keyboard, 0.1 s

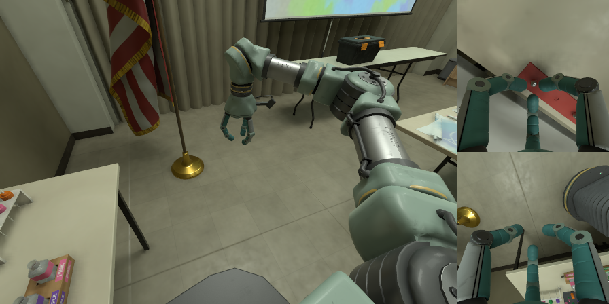R 37 377 533, 0 100 0, -44 0 -90, 35, tips 0 -26 146, 22 13 146, -22 13 146. L -664 638 -596, -8 99 -8, -2 8 100, 21, tips 0 18 133, 16 -9 133, -16 -9 132. Base. Camera 661, 0 64 77, 100 0 0

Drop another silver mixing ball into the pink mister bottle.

L> f4
